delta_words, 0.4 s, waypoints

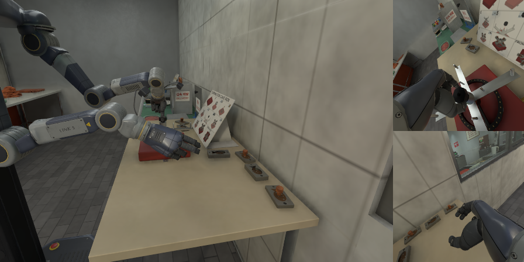R -24 244 572, 55 57 61, 74 0 -67, 51, tips 15 14 124, 24 79 125, 6 79 125, -10 41 66, -21 39 60. L -173 267 980, 1 100 -1, 18 -1 -98, 20, tips 15 -22 124, 15 -70 125, 7 -44 63, -10 -41 57, -21 -41 52. Base. Camera 443, 0 33 95, 100 0 0

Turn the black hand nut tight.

R right 0 tipaway 0 close 1t500500500i500500500m500500500r500500500l500500500 L up 1 away 1 cw 32 close 15t502483496i502516496m500500500r500498499l500499499 B500500500
